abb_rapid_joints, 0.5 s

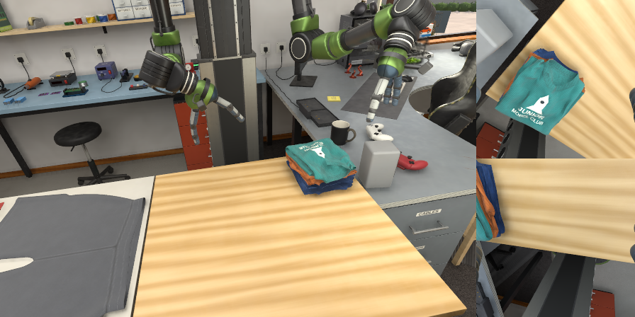R joints 1 -9 113 59 -102 100, 391 -92 262, -2 31 -95, 6 -95 -31, 126, tips 0 -75 146, 12 74 146, -12 74 147. L joints 27 9 107 42 -102 115, 503 348 312, 2 -3 -100, 61 -79 4, 126, tips 0 75 145, 12 -74 146, -12 -74 147. Torso joints 841. Base. Camera 1134 -121 632, -83 9 -55, 15 99 -7
T_ROB_R: MoveAbsJ [1.4,-9.2,113.3,59.5,-101.5,99.6], vmax, fine, tool0;
T_ROB_R: g_MoveTo 126.1;
T_ROB_R: Set_thumb [0.0,-75.1,145.5];
T_ROB_R: Set_index [11.5,73.6,146.3];
T_ROB_R: Set_middle [-11.5,73.6,146.5];
T_ROB_L: MoveAbsJ [26.8,8.5,107.4,42.3,-101.9,115.5], vmax, fine, tool0;
T_ROB_L: g_MoveTo 126.1;
T_ROB_L: Set_thumb [0.0,75.2,145.1];
T_ROB_L: Set_index [11.5,-74.1,146.4];
T_ROB_L: Set_middle [-11.5,-73.9,146.5];
Set_torso [841.0];
Set_base [0.0,0.0,0.0];

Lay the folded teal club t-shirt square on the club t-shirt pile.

Stop;
